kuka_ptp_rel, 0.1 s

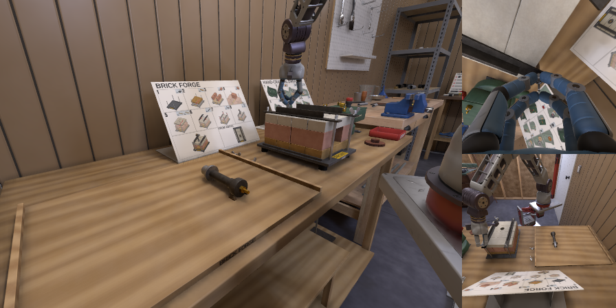R joints 63 41 84 -10 38 -57, 561 -650 1009, 4 -32 -95, 100 2 3, 1, tips 18 -9 146, 18 9 147, -18 7 145, -18 -7 145. Torso joints 457. Base. Camera 501 288 1096, 30 -89 -34, -95 -32 -1

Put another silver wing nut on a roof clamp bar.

GRIP(1.6)
SET_thumb({thumb_x 0.0, thumb_y -1.9, thumb_z -0.5})
SET_middle({middle_x 0.0, middle_y 1.2, middle_z 0.4})
SET_ring({ring_x 0.0, ring_y -1.2, ring_z -0.3})
